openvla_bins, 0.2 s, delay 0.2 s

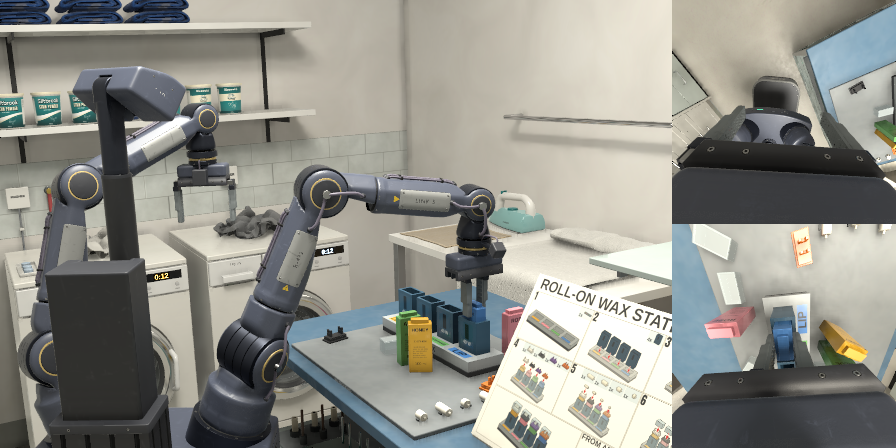R 284 175 1538, 4 98 21, -90 13 -42, 23. L -297 -18 1721, 4 98 20, 100 -3 -7, 110. Base. Camera 622, -4 -98 -20

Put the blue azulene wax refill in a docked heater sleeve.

128 128 128 128 128 128 80 128 128 128 128 128 128 255 128 128 128
